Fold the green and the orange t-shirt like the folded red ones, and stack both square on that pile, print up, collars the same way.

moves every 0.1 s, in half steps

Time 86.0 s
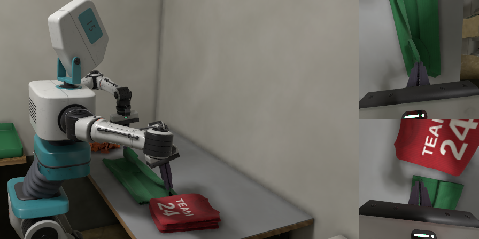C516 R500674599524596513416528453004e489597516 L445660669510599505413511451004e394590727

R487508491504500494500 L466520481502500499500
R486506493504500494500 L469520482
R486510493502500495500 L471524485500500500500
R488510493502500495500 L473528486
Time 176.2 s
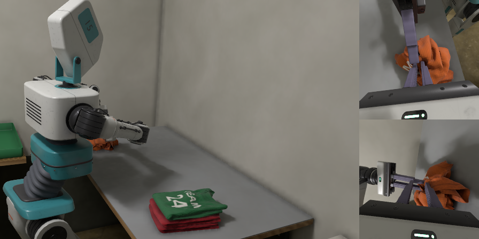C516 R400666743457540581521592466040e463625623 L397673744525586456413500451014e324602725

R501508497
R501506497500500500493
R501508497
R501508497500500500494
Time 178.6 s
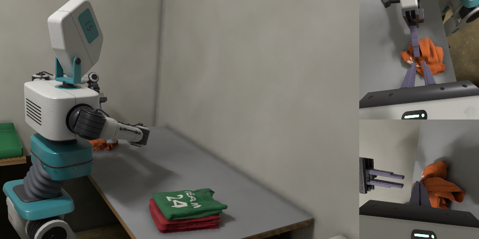C516 R401668742457540581521592466002e464627622 L394655750522589461413500451023e324597725

L516434510509500505504
L521434512510500506500
L524438513508500507504
L526444512507500505500
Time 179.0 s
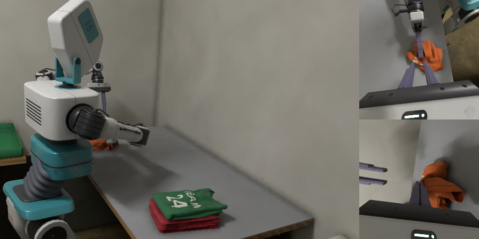C516 R401668742457540581521592466002e464627622 L398641753518593467413500450031e330593727

L523452511506500504500
L514470507
L505490502
hold
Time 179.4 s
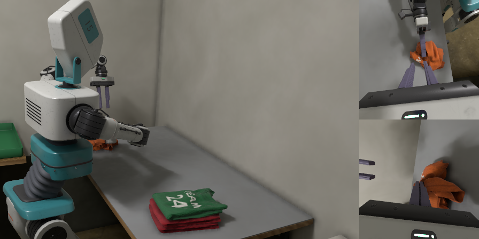C516 R401668742457540581521592466002e464627622 L402634754517594470413500450031e335591728

hold
R501484497
R502470495502502499500
R505462491503504496500
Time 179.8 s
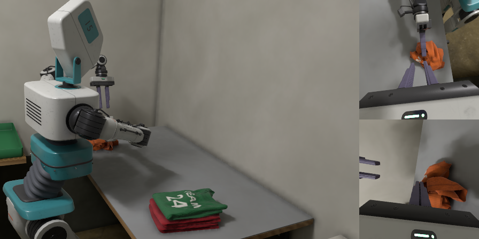C516 R401665741458540581522592466002e465627621 L402634754517594470413500450031e335591728

R506458490503504496500
R508454489503502496500
R509456487503502496500
R508456485501502497500
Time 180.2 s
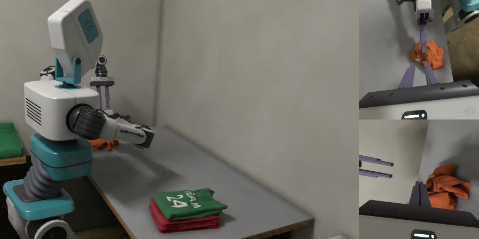C516 R403655738461540583524592467002e469627619 L402634754517594470413500450031e335591728

R510456484498502496500
R512456483
R514456482497500495500
R515458480496502495500
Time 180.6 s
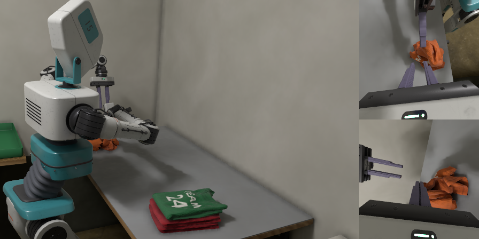C516 R406645734463542583526590466002e473622617 L402634754517594470413500450031e335591728

R515460480496502495500
R516464479
R516466479498500496500
R516468481498502496500
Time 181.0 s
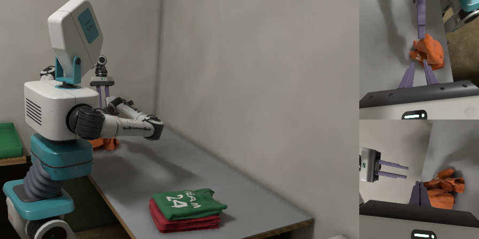C516 R410637730465545582528589464002e478616615 L402634754517594470413500450031e335591728

R512472483498502496500
R508484489
hold
hold
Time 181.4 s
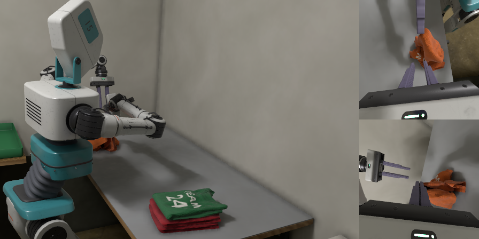C516 R411634728467546582529588463002e480613614 L402634754517594470413500450031e335591728

hold
hold
hold
hold
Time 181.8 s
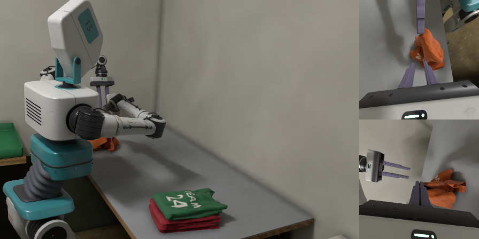C516 R411634728467546582529588463002e480613614 L402634754517594470413500450031e335591728

hold
hold
hold
hold
hold
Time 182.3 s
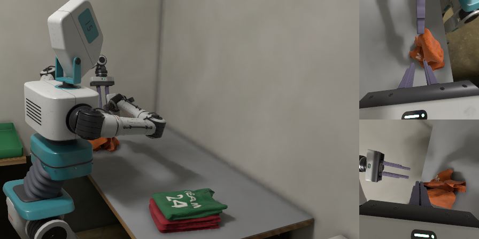C516 R411634728467546582529588463002e480613614 L402634754517594470413500450031e335591728

hold
hold
R503480496 L501498502
R505460496502500499500 L501496502499500498503e503492501
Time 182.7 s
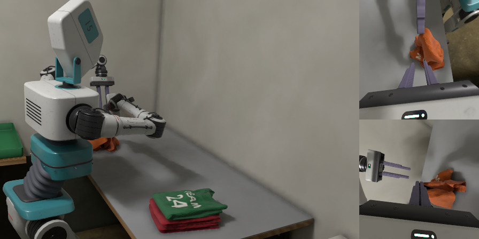C516 R411633728466545583529588463002e481612614 L402634754517594470413500450031e335591728

R504450494504500498500 L501496502496500497500e502494499
R505448493 L499496503496500497500e499496498
R507448492504502500500 L499494503495500498500
R507444492 L501494502494500496500
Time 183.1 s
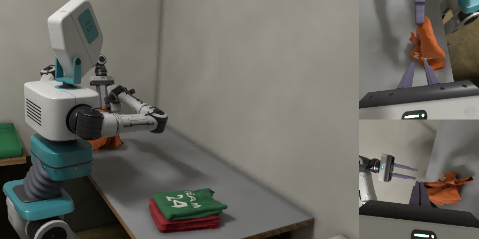C516 R412621726467544584529589465002e482607614 L402633755519593467413500450034e335590728

R506444490504502500500 L503496501
R508442489504502498500 L501496502496500497503
R508440489505500497500 L500494500494500496500
R510438489506500499500 L500494500494500496500
